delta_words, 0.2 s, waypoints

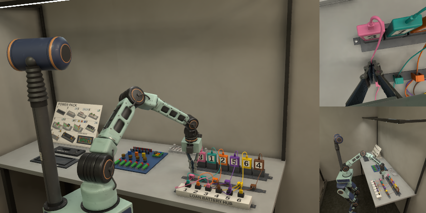R 134 769 1547, 4 99 12, 94 0 -35, 2. Base. Camera 1644, -2 26 97, 100 6 0

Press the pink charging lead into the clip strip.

R left 14 away 6 ccw 8 close 1 B500500500
